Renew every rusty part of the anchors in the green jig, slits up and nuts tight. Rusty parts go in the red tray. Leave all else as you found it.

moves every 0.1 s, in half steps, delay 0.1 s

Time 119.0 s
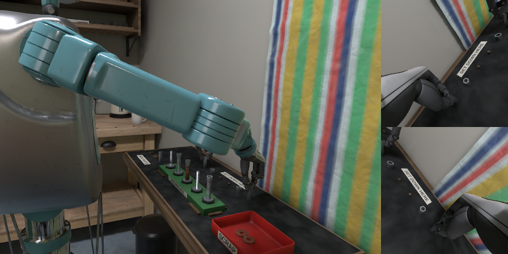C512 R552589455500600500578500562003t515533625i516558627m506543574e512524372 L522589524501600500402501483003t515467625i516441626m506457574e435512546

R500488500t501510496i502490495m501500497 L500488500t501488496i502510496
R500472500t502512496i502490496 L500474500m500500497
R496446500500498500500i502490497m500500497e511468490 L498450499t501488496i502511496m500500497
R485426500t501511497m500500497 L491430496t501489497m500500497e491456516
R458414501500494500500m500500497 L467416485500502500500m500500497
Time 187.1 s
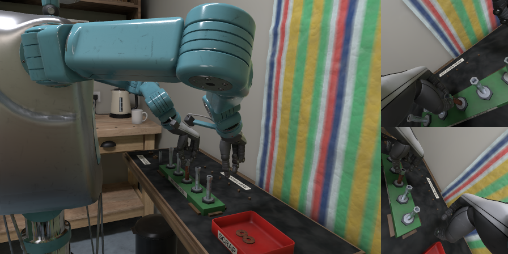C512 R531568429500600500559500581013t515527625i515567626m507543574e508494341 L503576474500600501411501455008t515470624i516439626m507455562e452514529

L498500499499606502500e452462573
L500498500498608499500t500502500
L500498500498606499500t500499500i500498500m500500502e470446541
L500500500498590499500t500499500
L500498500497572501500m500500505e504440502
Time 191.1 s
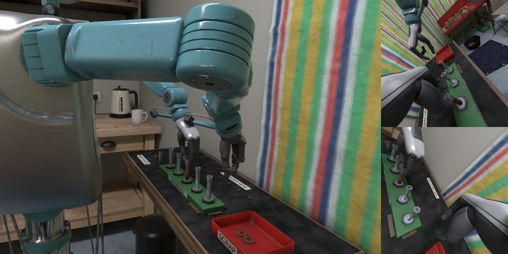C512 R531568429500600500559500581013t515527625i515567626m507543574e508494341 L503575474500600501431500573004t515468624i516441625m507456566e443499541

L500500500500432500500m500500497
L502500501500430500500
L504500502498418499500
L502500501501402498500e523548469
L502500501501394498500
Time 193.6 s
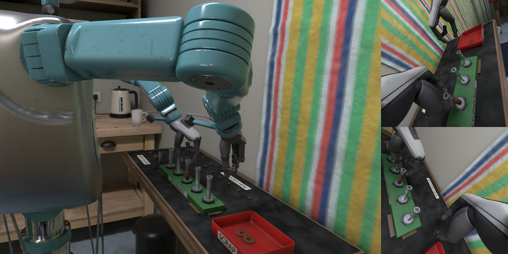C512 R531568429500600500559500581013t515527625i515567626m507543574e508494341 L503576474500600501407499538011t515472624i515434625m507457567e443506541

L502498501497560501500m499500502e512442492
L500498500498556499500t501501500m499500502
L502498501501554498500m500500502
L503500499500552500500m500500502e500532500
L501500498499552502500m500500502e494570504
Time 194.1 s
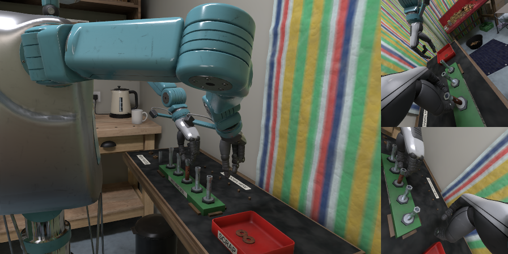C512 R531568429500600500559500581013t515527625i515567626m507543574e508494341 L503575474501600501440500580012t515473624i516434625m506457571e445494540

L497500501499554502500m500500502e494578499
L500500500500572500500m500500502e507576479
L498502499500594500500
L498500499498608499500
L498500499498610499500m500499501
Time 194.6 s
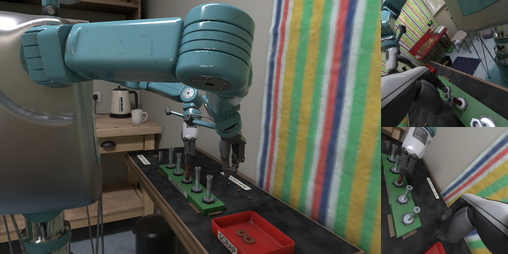C512 R531568429500600500559500581013t515527625i515567626m507543574e508494341 L503575474500600500503500600012t515473624i516434625m506457573e447512536

L498500499501610498500
L498500499503608499500e558488392
L500498500503574499500
L502498501503532499500
hold
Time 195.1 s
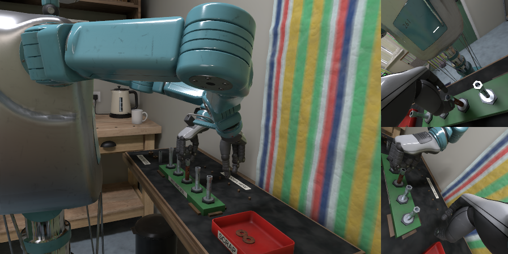C512 R531568429500600500559500581013t515527625i515567626m507543574e508494341 L503575473500600499576501565013t515473624i516434625m506456574e461513512

hold
hold
hold
L500500500502496501500t500497500i500504500
L500500500500494500500t500496500i500505500
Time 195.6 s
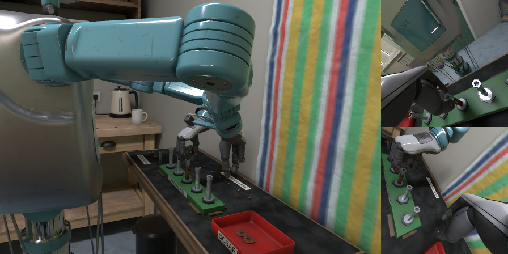C512 R531568429500600500559500581013t515527625i515567626m507543574e508494341 L503575473500600500576500565013t515473624i516434625m506456574e461513512

L500500500500494500500i500505500
L500502500500494500500t499496500i500505500
L500502500500490500500i500505500
L500500500500482500500t500499500i501505500
L500500500500448500500t501498500i501503499
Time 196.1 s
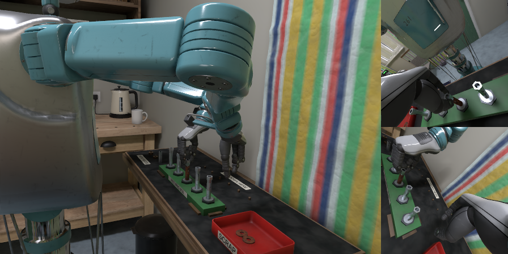C512 R531568429500600500559500581013t515527625i515567626m507543574e508494341 L503575473500600500569500572005t515469624i516441626m506456574e460513515

L502502501500414500500t501494498i501506497m500500498e454502587
L501500503500396500500t502489496i501509496m500500497
L499500502500392500500t502489497m500500497
L500498500498398499500m500500497e444482576
L500498500498406499500m500500497e459460556
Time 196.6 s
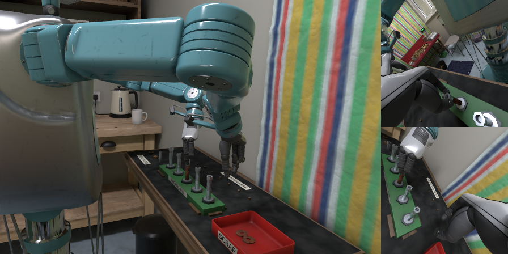C512 R531568429500600500559500581013t515527625i515567626m507543574e508494341 L503575474500600501489499599004t515468624i516442625m506456571e446512536

L502500501498418499500m500500497
L500500500498430499500
L500500500500436500500m500500497e498448510
L498500499500440500500
L498500499500438500500
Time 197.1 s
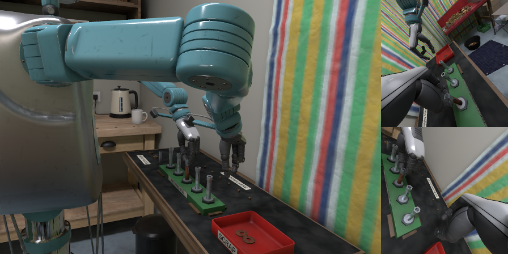C512 R531568429500600500559500581013t515527625i515567626m507543574e508494341 L503575474500600501431500572004t515468624i516442625m507456567e443500542

L500500500500432500500m500500497
L501500503498426499500
L502500501498414499500
L504500502500402500500m500499498e525544465
L502500501500394500500
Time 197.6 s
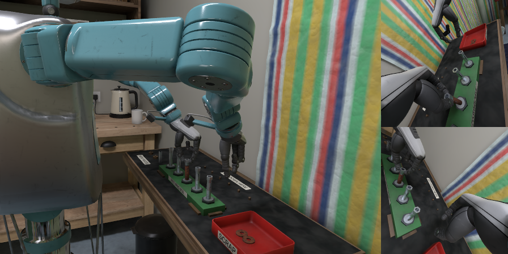C512 R531568429500600500559500581013t515527625i515567626m507543574e508494341 L503575474500600500400500508004t515468624i516442625m507455564e444511539

L500500500501392498500e548536432
L500500500503392499500
L500500500502396501500
L498500499502430501500
hold
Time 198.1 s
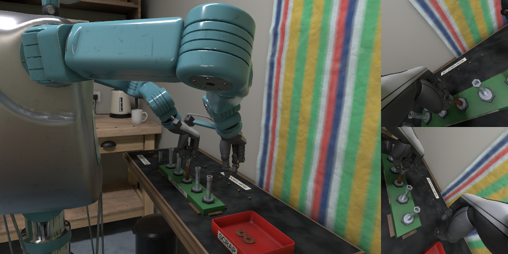C512 R532568429500600500559500581013t515527625i515567626m507543574e508494341 L503575474500600500428500430005t515468624i516442625m507455563e453519524

hold
hold
Lt502492498i501507498
L501500498500502500500t501497499i501503499
L501500498500506500500t500501500i500499500
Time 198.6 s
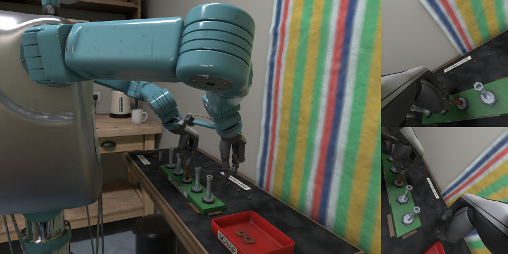C512 R531568429500600500559500581013t515527625i515567626m507543574e508494341 L503575474500600501432501427005t515468624i516441625m507455563e454521521

L500500500500516500500i500499500e498484514
L500500500499552502500t500502500i500498500
L502500501499588502500t500503500i500498500
L499500502500606500500t500504500i500497500e454464578
L498500499498610499500t500502500
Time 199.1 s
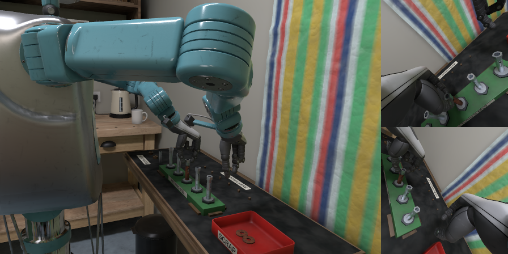C512 R531568429500600500559500581013t515527625i515567626m507543574e508494341 L503575474500600501406500465009t515471624i516438625m507455563e451516529

L499498497497610501500e454456563
L500500500499606502500i499499500m500500501
L502498501498590499500m500501502e488442521
L501498498498570499500i500499500m500500502
L500498500497560501500i500498500m500503504e511444494
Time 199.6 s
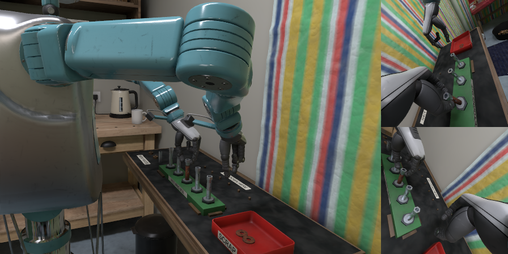C512 R531568429500600500559500581013t515527625i515567626m507543574e508494341 L503575474500600501415500552012t515473624i515436625m507455564e442504542

L502500501497558501500m500503505
L505498502500556500500m500501507e508498493
L503498499501554498500e498544499
L496500498500556500500m499499504e494568499
L498500499500564500500e501578487
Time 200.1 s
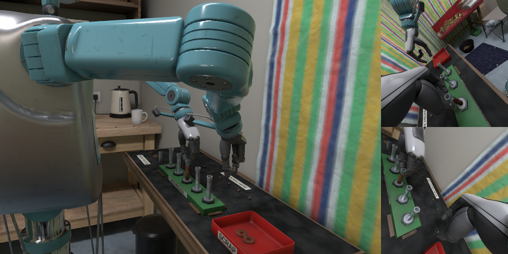C512 R531568429500600500559500581013t515527625i515567626m507543574e508494341 L503575474500600500452500587012t515473624i515434625m507457571e444500541

L498500499500584500500m500500502
L498502499500602500500m500499502
L501500498500610500500
L501500498500610500500
L498500499500610500500
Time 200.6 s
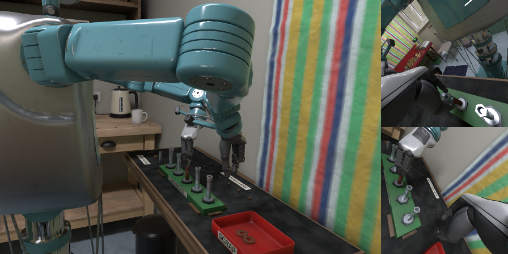C512 R531568429500600500559500581013t515527625i515567626m507543574e508494341 L503575474500600499533500594012t515473624i515434625m506456574e451514529

L498498499500594500500
L500498500503554499500
hold
hold
hold
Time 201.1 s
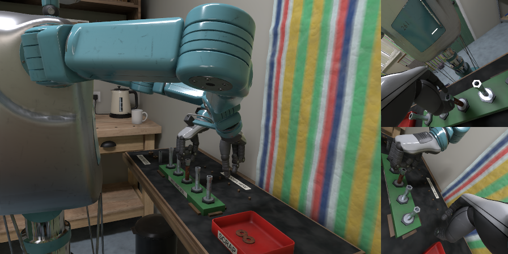C512 R531568429500600500559500581013t515527625i515567626m507543574e508494341 L503575473500600499577501564012t515473624i515434625m506456574e461514512

hold
L500500500500502500500t500499500i500501500
Lt500496500i500505500
Lt500496500
L500502500500496500500t500496500i500505500
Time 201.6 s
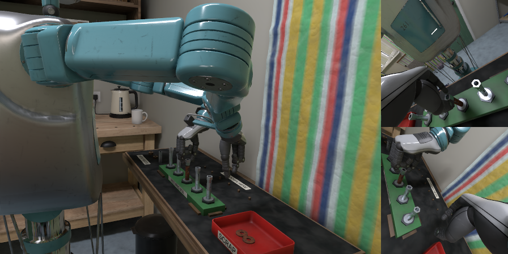C512 R531568429500600500559500581013t515527625i515567626m507543574e508494341 L503575473500600499577501563009t515471624i515436625m506456574e461514512

L500500500500492500500t500496500i500505500
L500500500500482500500i501505500e494494517
L502500501502448501500t500500499i500502500
L502502501502412501500t501496498i501505498m500500499
L499502502500394500500t501491498i501508497m500500497e440506602
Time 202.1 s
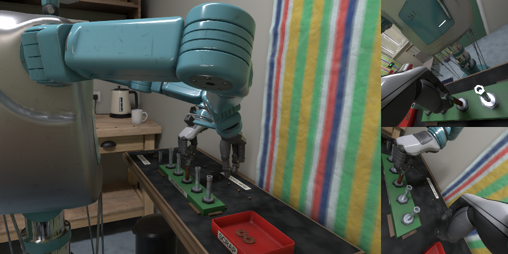C512 R531568429500600500559500581013t515527625i515567626m507543574e508494341 L503575473500600501549500587006t515469624i516441626m506456574e456514522

L499500502498390499500t502489497i502509496
L502498501498396499500i501508497m500500497
L502500501498402499500i501509497m500500497e455466561
L500498500499412497500m500500497
L500498500498426499500m500500497
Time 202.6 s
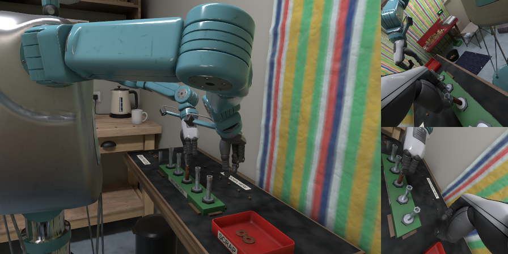C512 R531568429500600500559500581013t515527625i515567626m507543574e508494341 L503575474500600501467499594004t515467624i516441625m506456570e444511539

L500500500498436499500e495460511
L500500500500438500500m500500497
L498500499499434502500
L500500500499432502500
L502500501500428500500m500500497
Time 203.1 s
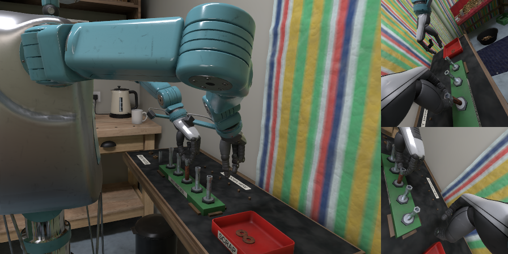C512 R531568429500600500559500581013t515527625i515567626m507543574e508494341 L503575474499600500416499554004t515467624i516441625m506456566e441505543

L502500501501414498500
L502500501501398498500e525546465
L502500501501390498500
L500500500500390500500e549536430
L500500500500390500500
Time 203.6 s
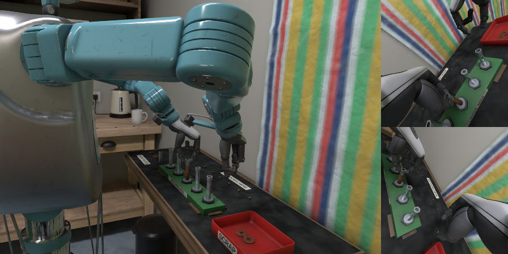C512 R531568429500600500559500581013t515527625i515567626m507543574e508494341 L503575474500600500405500467004t515467624i516441625m506456564e448517532

L500500500502396501500
L498500499502434501500
L498500499502476501500
hold
hold
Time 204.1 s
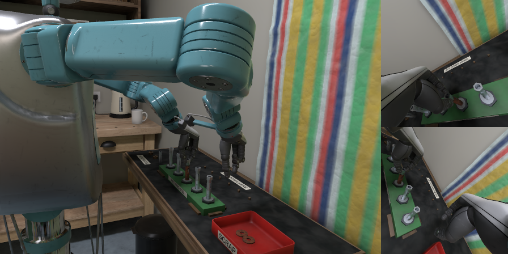C512 R531568429500600500559500581013t515527625i515567626m507543574e508494341 L503575474500600500432500427004t515467624i516441625m506456564e454522521

Lt502491498m500499499
Lt501496499i501504499m500500499
L500500500500502500500t500501500i500499500m500501500
L500500500500506500500m500501501
L500500500500516500500t500502500i500498500
L500500500500552500500t500502500i500498500e483474543
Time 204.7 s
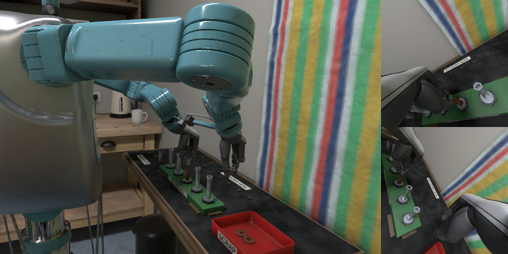C512 R531568429500600500559500581013t515527625i515567626m507543574e508494341 L503575474500600500431500428006t515469624i516439625m507456563e454522521

L500500500500588500500t500503500i500497500
L499500502500606500500t500501500
L500500500499612502500t500501500i499497500m500500505e453456575
L501498498497612501500t500501500m500500504
L499498497497608501500m500500503
